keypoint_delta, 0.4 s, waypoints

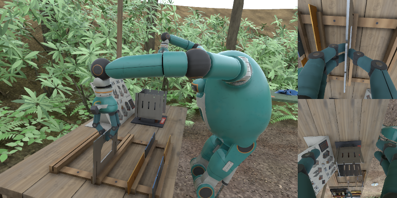R 110 107 1421, -5 98 -20, 97 0 -25, 110, tips 0 -64 146, 12 64 147, -12 63 147. L -131 297 581, 8 100 -2, -96 8 26, 0, tips 0 8 145, 12 -7 146, -12 -6 146. Base. Camera 448, 2 25 97, 100 -6 0

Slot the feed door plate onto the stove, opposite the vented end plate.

R500500500496500501504500499t500500500i500500500m500500500 L509412525t500478487i500518491m500519490
